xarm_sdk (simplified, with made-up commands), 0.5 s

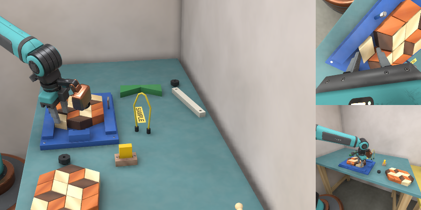R 354 -395 63, 17 17 -97, 69 68 24, 47. Base. Camera 111 -1746 757, 37 82 -44, 91 -41 0
arm.set_servo_cartesian([353.6, -394.8, 63.5, 166.2, 0.0, 134.3])
arm.set_gripper_position(360)
base.move(0.0, 0.0, 0.0)

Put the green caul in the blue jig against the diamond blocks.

arm.set_servo_cartesian([359.0, -379.5, 65.0, 165.5, 0.2, 134.3])
base.move(-0.1, 0.1, 0.0)
